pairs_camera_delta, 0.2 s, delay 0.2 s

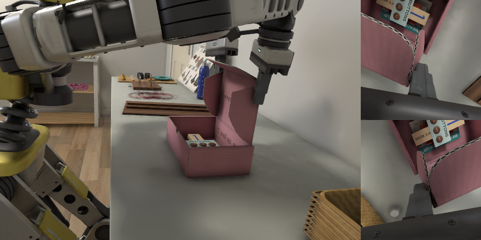R 178 -49 615, -11 89 45, -5 -45 89, 0. L 120 -124 840, -4 99 15, -42 -15 89, 0. Base. Camera 1098, 8 -95 -30

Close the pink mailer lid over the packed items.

R: position x=-68 y=+17 z=-2 rotation rx=+1.3 ry=-1.9 rz=-0.5 | L: position x=-65 y=+23 z=-19 rotation rx=-1.2 ry=+1.9 rz=+0.2 | base forward=+0 left=+0 turn_left=+0.0
